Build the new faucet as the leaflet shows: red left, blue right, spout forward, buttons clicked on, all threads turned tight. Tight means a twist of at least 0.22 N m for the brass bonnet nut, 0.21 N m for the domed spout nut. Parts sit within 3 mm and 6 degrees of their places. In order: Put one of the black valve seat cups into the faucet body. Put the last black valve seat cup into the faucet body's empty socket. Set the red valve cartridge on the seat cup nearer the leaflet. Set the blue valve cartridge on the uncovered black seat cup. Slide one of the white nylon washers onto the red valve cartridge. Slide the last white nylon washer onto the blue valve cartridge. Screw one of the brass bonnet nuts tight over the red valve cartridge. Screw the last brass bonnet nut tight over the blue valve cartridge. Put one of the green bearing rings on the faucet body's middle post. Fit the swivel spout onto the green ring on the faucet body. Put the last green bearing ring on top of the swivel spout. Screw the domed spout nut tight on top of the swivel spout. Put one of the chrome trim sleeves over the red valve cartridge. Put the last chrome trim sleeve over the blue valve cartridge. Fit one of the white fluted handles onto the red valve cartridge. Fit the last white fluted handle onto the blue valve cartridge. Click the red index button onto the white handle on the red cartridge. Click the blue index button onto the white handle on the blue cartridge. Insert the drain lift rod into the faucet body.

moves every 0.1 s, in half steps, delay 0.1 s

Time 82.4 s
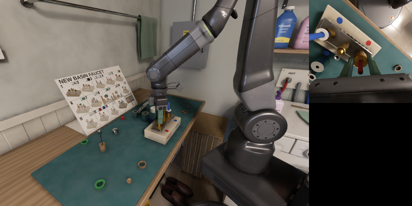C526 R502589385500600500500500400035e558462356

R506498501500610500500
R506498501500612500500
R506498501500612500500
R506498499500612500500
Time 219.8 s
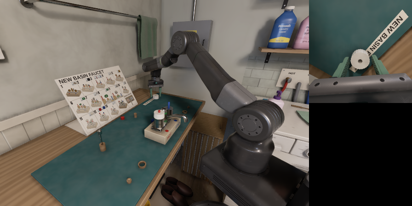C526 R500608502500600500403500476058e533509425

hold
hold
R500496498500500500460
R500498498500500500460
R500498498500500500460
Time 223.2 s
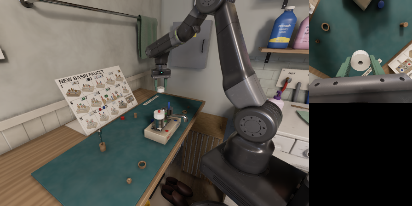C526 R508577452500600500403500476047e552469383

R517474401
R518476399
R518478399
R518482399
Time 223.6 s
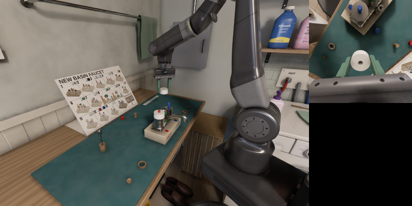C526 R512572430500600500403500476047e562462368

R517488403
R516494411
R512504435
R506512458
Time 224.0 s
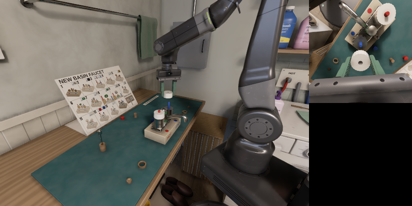C526 R515570410500600500403500476047e572459358

R502510480
hold
R502500502
hold
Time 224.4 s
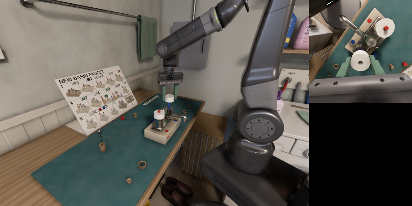C526 R516572406500600500403500476047e572459357

hold
hold
hold
R500500500
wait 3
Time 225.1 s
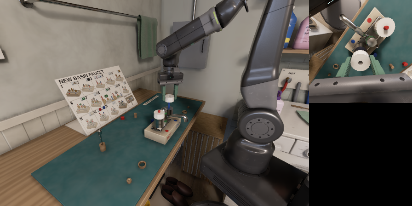C526 R516572407500600500403500476047e572459357

R500506500
R500514502
R502518500
R502520500
R502526500
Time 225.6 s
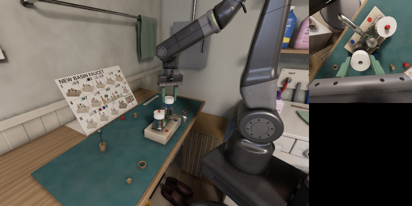C526 R516575407500600500403500476047e569460359

R502532500
R500530500
R500520500
R502508498
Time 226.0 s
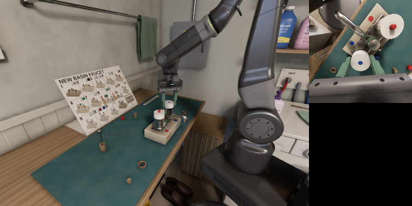C526 R515582407500600500403500476047e565461361

R502502498
hold
hold
R502500500500500502510
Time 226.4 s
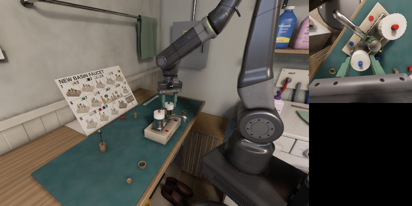C526 R516583407500600500403500476047e565461361

R502500500500500502508
hold
hold
hold
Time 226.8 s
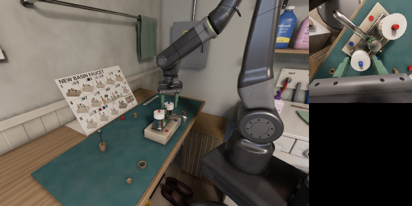C526 R516583407499600500403499476055e565461361

hold
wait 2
R500476500
R498456500500498500500
R484450504502492500500
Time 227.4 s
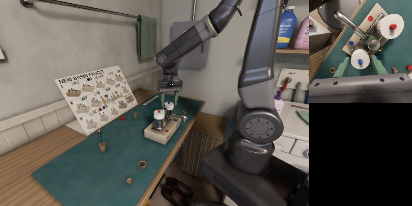C526 R515578407499600500403499476055e568460359

R463458511500484500477
R434478518500478500500
R411500524500474500500
R401514525500474500500
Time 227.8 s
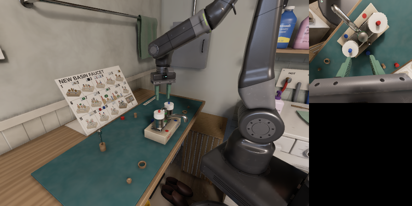C526 R502573411500600500408500461032e561462362

R403522525500474500500
R407526525500472500500
R407530525500472500500
R409534524500474502500
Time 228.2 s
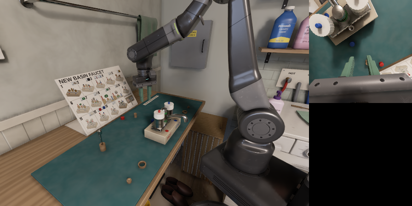C526 R481579416501600500418500443032e542469370

R411538524500474502500
R414542522500472502500
R418548522502472502500
R428552519502474502500
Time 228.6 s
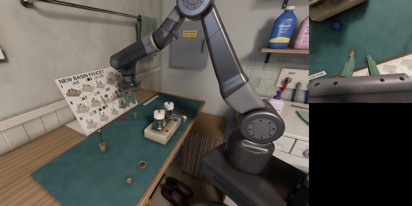C526 R461588421500600500432500427032e525480376

R440556516500474502500
R461552510500472502500
R481540506500474502500
R496520502502486500500
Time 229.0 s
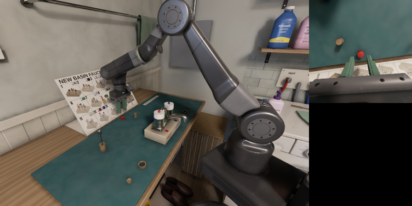C526 R451600424500600499448499415032e515490380

R502506500502496500500
R502498498
hold
hold
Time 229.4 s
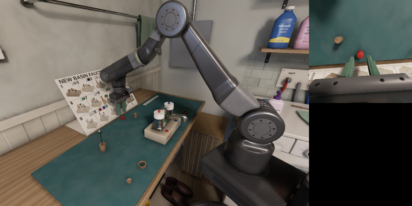C526 R451601424500600500449500414032e514490380

hold
hold
R504496498
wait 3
R502518502
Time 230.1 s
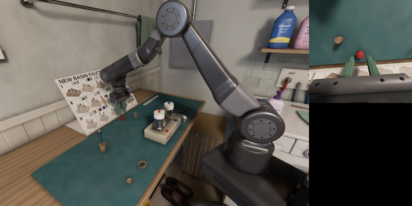C526 R451600424500600500449500414032e515490379

R502538502
R502542502
R504532500
R504516498
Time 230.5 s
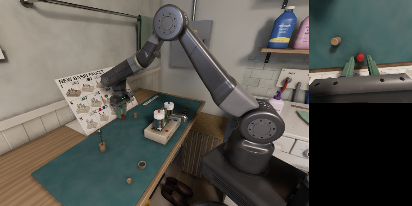C526 R451608424500600500449500414032e511494381

hold
hold
R502498500500500500468
hold
hold
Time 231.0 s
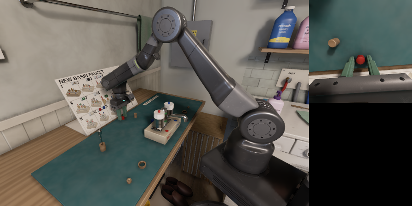C526 R451609424500600500449500414032e511494381

hold
hold
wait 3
R506476499
R511452493
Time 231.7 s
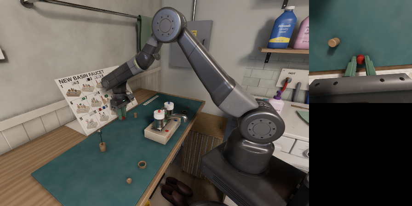C526 R451609424500600500449500414020e512493381

R526430482
R541420470
R556420457
R567430450
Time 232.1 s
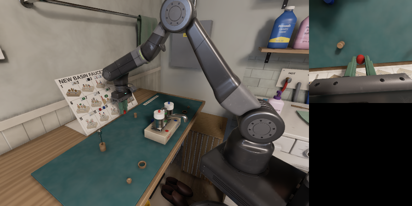C526 R457594420500600500449500414020e523481375

R574440445
R578446443
R580452439
R582456438
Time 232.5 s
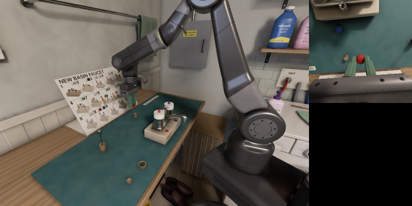C526 R473581407500600500449500414020e541469365

R584462438
R586466438
R582472440
R576480443
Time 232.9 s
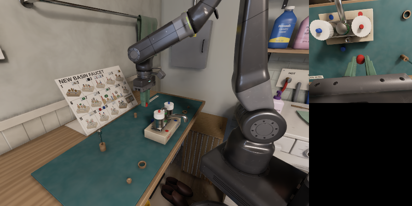C526 R491573394500600500449500414020e561461356

R558492455
R541504472
R519506486
hold
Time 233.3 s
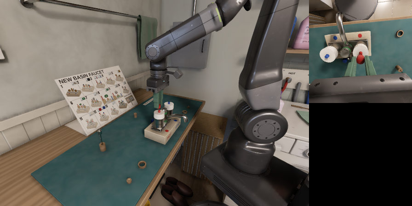C526 R503572385500600500449500414020e571459353

hold
hold
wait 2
R500500502
hold
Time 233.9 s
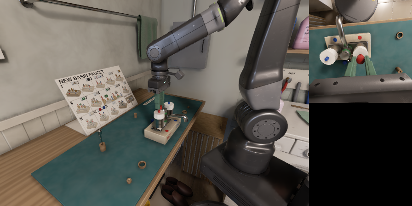C526 R503572385500600500449500414020e570459353

hold
hold
R502506500
R502514500
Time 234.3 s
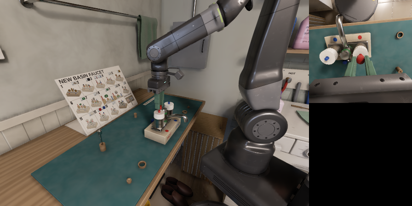C526 R503573385500600500449500414020e570459353

R502516500
R500516500
R500516500
R502518500
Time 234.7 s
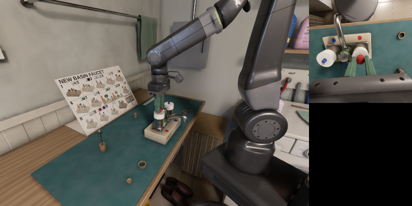C526 R503576385500600500449500414020e567460354

R502518500
R502522500
R502524500498500500500
hold
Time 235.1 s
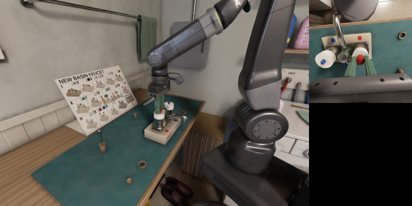C526 R503577385499600500449500414021e567460354

hold
hold
hold
R502514500
R502508500
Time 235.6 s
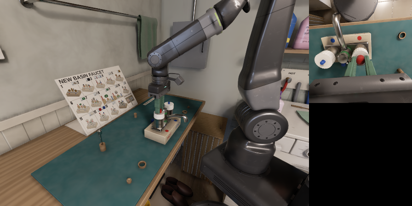C526 R503577385499600500449499414020e567460354

R502502500
R502496500
hold
hold
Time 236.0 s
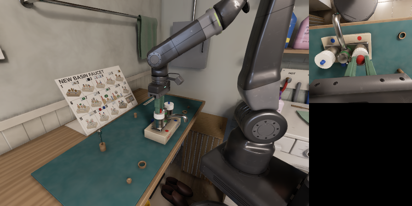C526 R503577385500600500449500414020e567460354

R500496500500500500510
R500496500500500500508
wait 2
R502496500
hold
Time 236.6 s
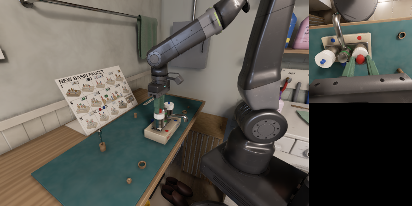C526 R502577385500600500449500414028e567460354

hold
hold
R502478502
R499460510500502500503
R492470543500504500500
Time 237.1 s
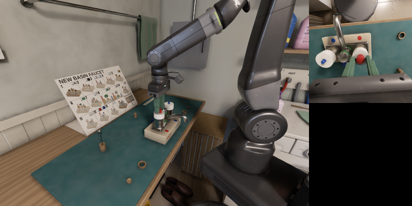C526 R502573386499600500449499414028e570459353

R483498577500508500500
R479526592500510500500
R481544591500510500500
R484562581500510500500
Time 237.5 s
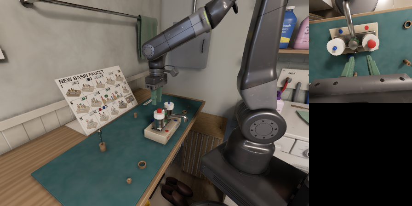C526 R499573399499600499445499417031e563461358

R485574569502510500500
R489582551502510500500
R495582534502510500500
R498570518502510500500
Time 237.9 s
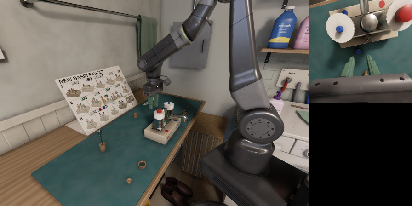C526 R496591415500600499438499422031e544469372

R499552508500510500500
R502526500
hold
R502498498
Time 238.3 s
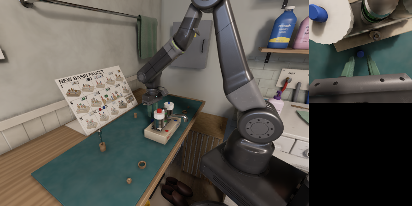C526 R495601417500600499433499425031e539472375

hold
R502502500
R502518498
R504536496
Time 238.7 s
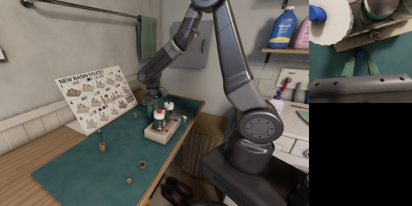C526 R495601417500600499433499425031e538473376

R502538498
R502532500
R502518498
R502504498
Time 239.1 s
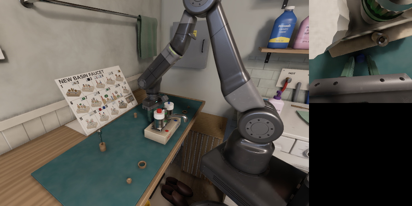C526 R495609417500600499433499425031e533476378

hold
R504498500502500500468
hold
R502498498
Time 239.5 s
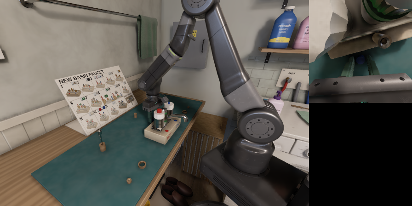C526 R495609417500600500434500425031e534476378

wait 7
R502498498
hold
hold
R502478498500498500500
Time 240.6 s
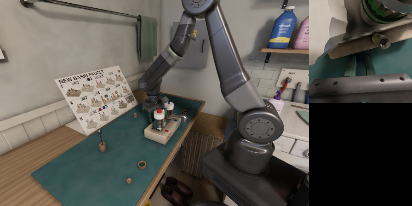C526 R495609417500600500433500425020e534475377

R504456498500496500500
R506432497500492500500
R511414495500490500500
R517404492500490500500
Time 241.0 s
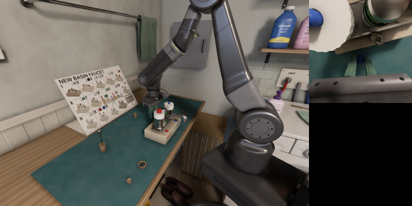C526 R496598416500600500437500423020e543469372

R525402488500492500500
R538406483500490500500
R550416477498490500500
R561438470498490500500
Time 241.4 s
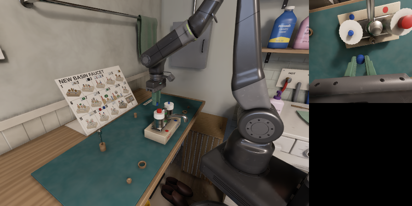C526 R502577413499600500443500418020e561462363

R565460468500490500500
R555488475500492498500
R536510485500494498500
R515514493
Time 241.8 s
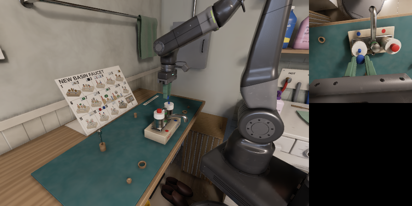C526 R515571407500600500448500414020e572459357

R504506498500498500500
hold
hold
hold
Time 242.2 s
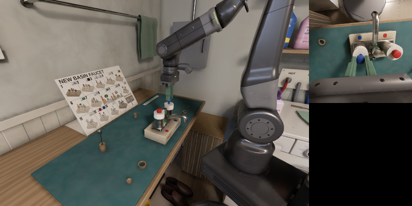C526 R516572407500600500450500414020e572459357

hold
hold
R500500500
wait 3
R502506500
R502514500
R502516498
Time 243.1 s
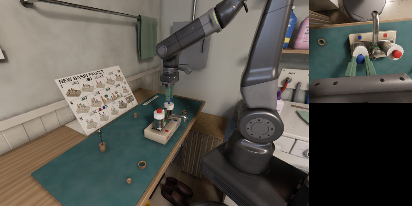C526 R516574407500600500450500414020e571459358

R500516498
R500516500
R502516500
R502518500
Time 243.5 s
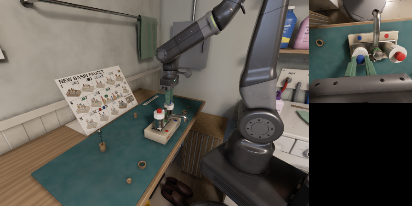C526 R515576407500600500450500414020e569460359

R502524500
R502524500
hold
hold
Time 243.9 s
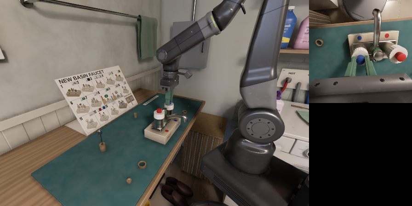C526 R515577407499600500450500414021e569460359

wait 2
R502514500
R502508500
R502502500
R502496500
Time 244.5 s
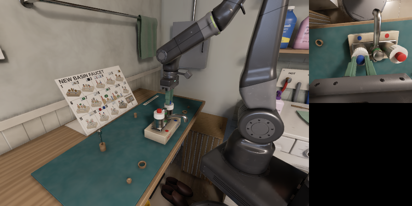C526 R515577407499600500450500414020e569460359

hold
hold
R502496500500500500510
R502496500500500500508
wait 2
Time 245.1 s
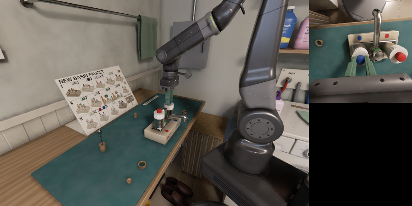C526 R516577407500600500449500414030e569460359

hold
hold
hold
hold
R498476498
